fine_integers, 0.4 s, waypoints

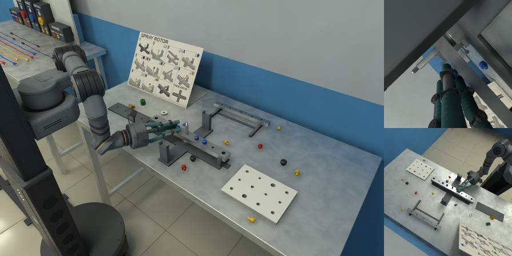R 391 -363 79, 92 -38 -10, -10 2 -99, 21. Base. Camera -277 -1012 777, 61 51 -61, 64 -77 -1
39093,-36333,7851,-10789,15699,-14381,2098,0,0,0

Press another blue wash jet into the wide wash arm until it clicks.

39086,-36326,8216,-10761,15589,-14487,3598,0,-4,0
